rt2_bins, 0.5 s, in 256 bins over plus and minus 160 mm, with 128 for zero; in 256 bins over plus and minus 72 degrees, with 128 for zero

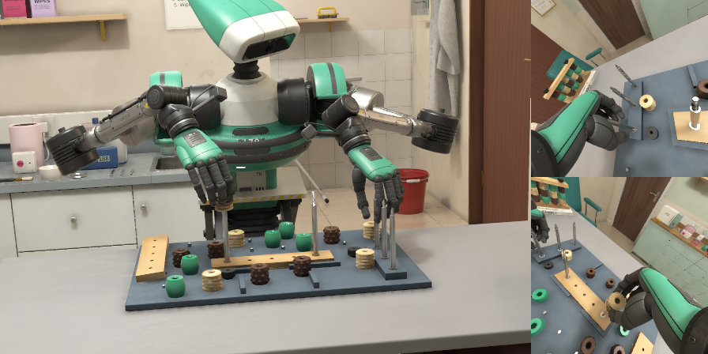R 563 -90 165, -8 24 -97, 94 33 0, 30, tips 15 24 124, 21 69 126, 4 68 125, -12 62 122, -27 64 109. L 549 209 100, -1 1 -100, -86 -50 0, 22, tips 15 -29 124, 21 -65 125, 4 -65 125, -12 -66 122, -27 -68 109. Base. Camera 1998 -119 490, -98 8 -20, 9 99 -5

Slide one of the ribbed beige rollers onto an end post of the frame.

0 129 129 61 128 128 128 186 128 126 128 128 129 129 128 128 128 128 128 128 128 128 128 128 128 106 128 128 128 197 128 128 128 128 128 128 128 128 128 128 128 128 128 128 128 128 128 128
